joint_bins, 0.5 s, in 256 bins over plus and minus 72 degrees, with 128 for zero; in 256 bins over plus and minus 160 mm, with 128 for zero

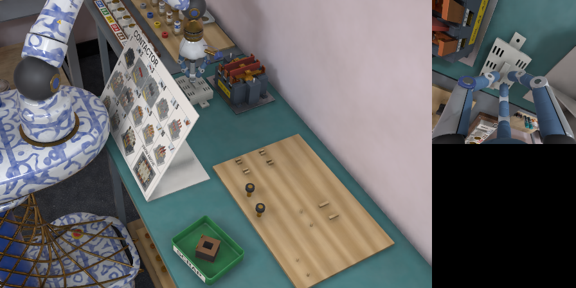R joints -43 47 -48 100 42 53 157, 536 76 924, 1 -1 -100, -100 -2 -1, 18, tips 0 -17 147, 14 8 146, -15 8 147. Torso joints 575. Base. Camera -57 -1099 2006, 35 59 -73, 88 -47 4

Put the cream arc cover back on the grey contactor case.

128 129 130 129 129 125 126 60 128 122 128 133 132 128 123 131 129 128 128 128 128
